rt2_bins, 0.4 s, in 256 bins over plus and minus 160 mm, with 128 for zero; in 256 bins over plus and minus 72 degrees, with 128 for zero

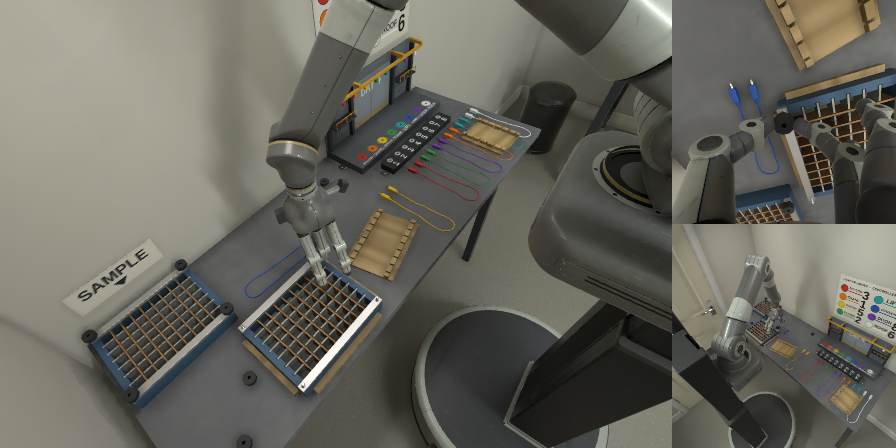R 545 235 890, -3 1 -100, -92 39 3, 22, tips 0 -24 175, 30 95 176, 0 22 177, -30 95 176. Base. Camera 165 565 1556, 43 -47 -77, -79 -61 -7

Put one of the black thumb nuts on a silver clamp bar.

0 128 129 125 128 128 128 242 128 128 128 128 128 128 128 128 128 128 128 128 128 128 128
